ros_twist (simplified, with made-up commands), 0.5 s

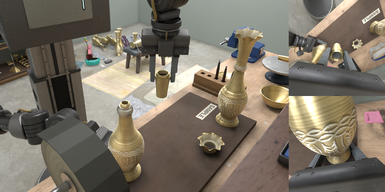R 560 -19 34, 73 51 -45, 58 -82 0, 76. L 527 116 261, -1 0 -100, 58 82 0, 41. Camera 984 -256 596, -68 47 -56, 56 83 2

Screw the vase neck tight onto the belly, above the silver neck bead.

right_twist: {linear: {x: 0.000, y: 0.000, z: 0.000}, angular: {x: 0.00, y: 0.00, z: 0.00}}
right_gripper: {position: 0.066}
left_twist: {linear: {x: 0.051, y: -0.206, z: 0.120}, angular: {x: 0.00, y: 0.00, z: 0.93}}
left_gripper: {position: 0.033}
